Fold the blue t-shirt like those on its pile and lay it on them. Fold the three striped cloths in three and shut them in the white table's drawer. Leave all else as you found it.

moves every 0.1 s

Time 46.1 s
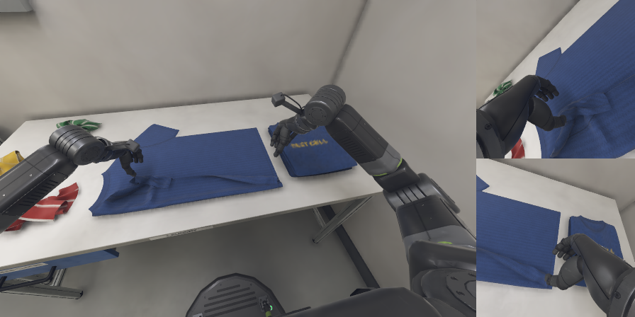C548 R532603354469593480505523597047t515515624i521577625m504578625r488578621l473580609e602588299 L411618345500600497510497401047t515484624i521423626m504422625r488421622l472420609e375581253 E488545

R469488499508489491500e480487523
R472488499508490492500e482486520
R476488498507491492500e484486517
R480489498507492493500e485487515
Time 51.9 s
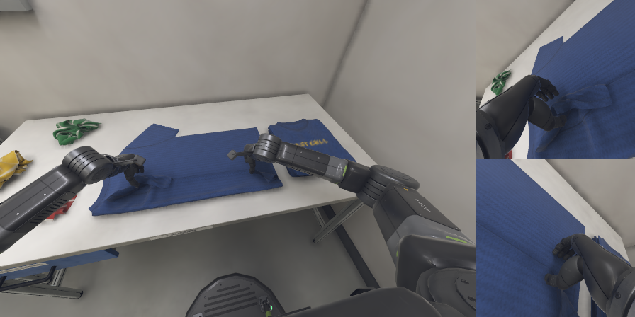C548 R513637363500600500480500598047t515515624i521577625m504578625r488578621l473580609e591590306 L409630342500600500520500402047t515484624i521423626m504422625r488421622l472420609e375585248 E488545

R513499507
R513499507
R513499507
R513499507
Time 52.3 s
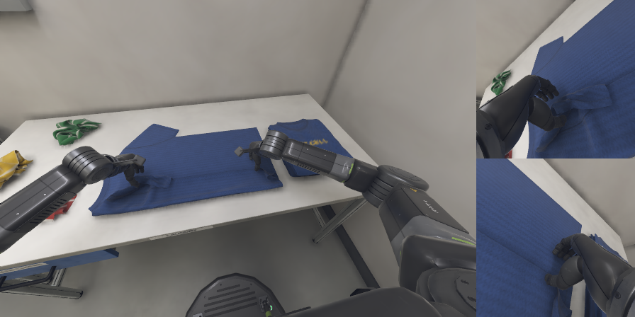C548 R519637367500600500480500598047t515515624i521577625m504578625r488578621l473580609e594589305 L409630342500600500520500402047t515484624i521423626m504422625r488421622l472420609e375585248 E488545

R513499507
R513499507
R513499508e506494499
R512499507e506493499
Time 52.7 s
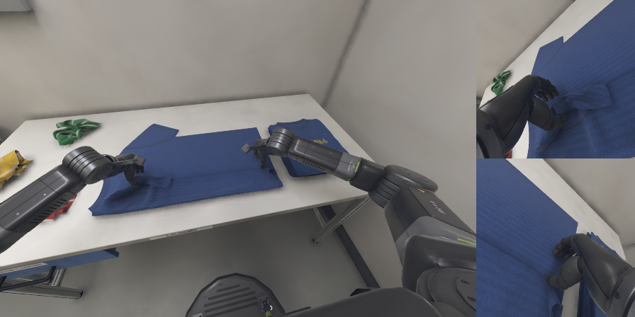C548 R524637370500600500480500598047t515515624i521577625m504578625r488578621l473580609e597587304 L409630342500600500520500402047t515484624i521423626m504422625r488421622l472420609e375585248 E488545

R512498507
R513499507
R514499507
R512498508
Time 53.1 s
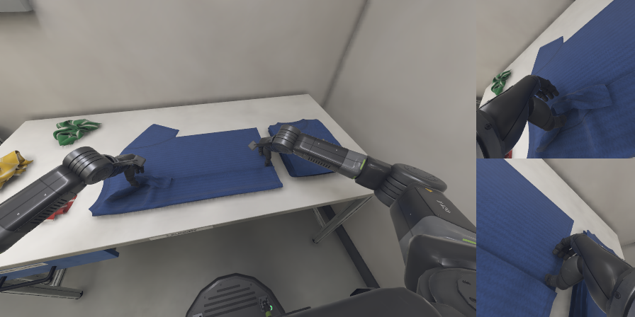C548 R529637374500600500479500598047t515515624i521577625m504578625r488578621l473580609e599586303 L409630342500600500520500402047t515484624i521423626m504422625r488421622l472420609e375585248 E488545

R507491511
R502483513
R498478515
R496478515
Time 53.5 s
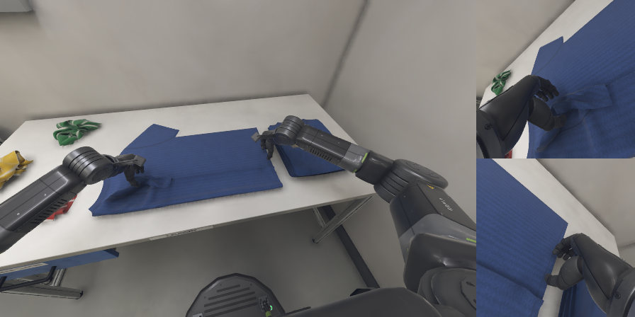C548 R531632379500600500480500598047t515515624i521577625m504578625r488578621l473580609e597583305 L409630342500600500520500402047t515484624i521423626m504422625r488421622l472420609e375585248 E488545

R497481513
R498486509
R499492504
hold
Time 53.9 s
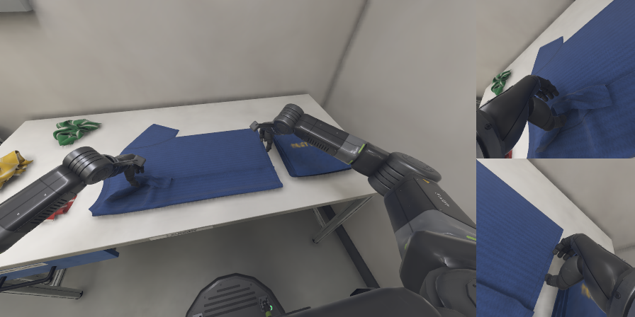C548 R529626384500600500480500598047t515515624i521577625m504578625r488578621l473580609e595581308 L409630342500600500520500402047t515484624i521423626m504422625r488421622l472420609e375585248 E488545

hold
L501501501
L501504503
L502508505
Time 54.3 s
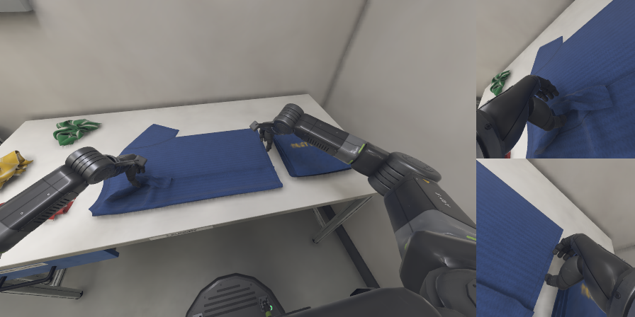C548 R529626384500600500480500598047t515515624i521577625m504578625r488578621l473580609e595581308 L410631343500600500520500402047t515484624i521423626m504422625r488421622l472420609e375586249 E488545

L503509507
L504510507
L503509508
L500506510e505501509
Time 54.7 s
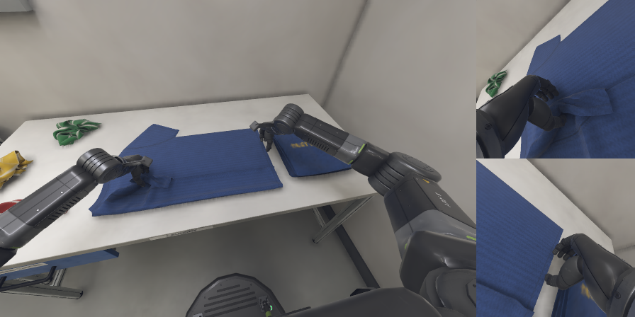C548 R529626384500600500480500598047t515515624i521577625m504578625r488578621l473580609e595581308 L411636346500600500520500402047t515484624i521423626m504422625r488421622l472420609e378588252 E488545

L498501512e504499511
L496499513e505499511
L496499513
L497498513
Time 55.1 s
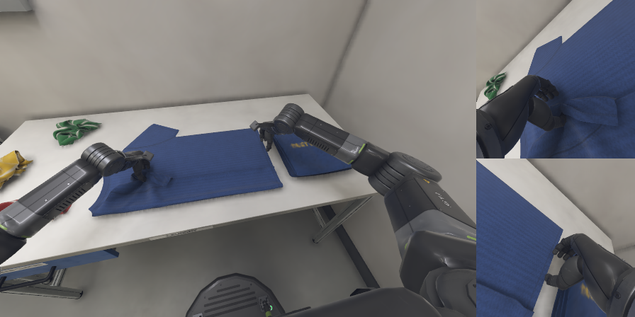C548 R530626383500600500480500598047t515515624i521577625m504578625r488578621l473580609e595581308 L409636352500600500520500402047t515484624i521423626m504422625r488421622l472420609e380588256 E488545

L497499513
L497500513
L496499513
L496499513
